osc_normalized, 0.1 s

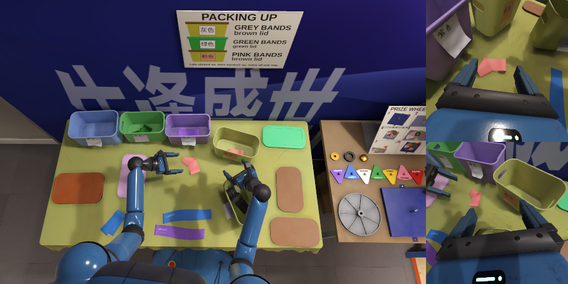R 573 -132 964, 58 54 -61, 69 -73 0, 94. L 577 152 864, 36 -75 -56, -90 -44 0, 80. Base. Camera 166 -104 2247, 37 7 -93, 18 -98 0

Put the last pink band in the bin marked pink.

[0.000, 0.000, 0.000, 0.000, 0.000, 0.000, -0.99, 0.056, 0.012, -0.044, 0.002, -0.004, -0.014, -0.70, 0.000, 0.000, 0.000]
